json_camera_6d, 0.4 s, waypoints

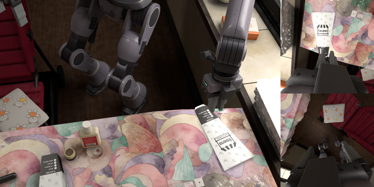R -399 -243 875, -1 59 81, -81 -48 33, 94. L 225 36 849, 2 67 74, -97 21 -16, 16. Camera 833, 1 -59 -81
{"right": {"position": [-0.399, -0.243, 0.875], "rotation": [-0.581, 0.654, -0.485, -0.814, -0.475, 0.334], "gripper": 0.094}, "left": {"position": [0.225, 0.036, 0.849], "rotation": [0.261, 0.712, -0.652, -0.965, 0.206, -0.161], "gripper": 0.016}}

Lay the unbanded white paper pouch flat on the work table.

{"right": {"position": [-0.399, -0.243, 0.875], "rotation": [-0.581, 0.654, -0.484, -0.814, -0.476, 0.333], "gripper": 0.094}, "left": {"position": [0.252, 0.091, 0.888], "rotation": [0.442, 0.636, -0.633, -0.896, 0.345, -0.280], "gripper": 0.016}}
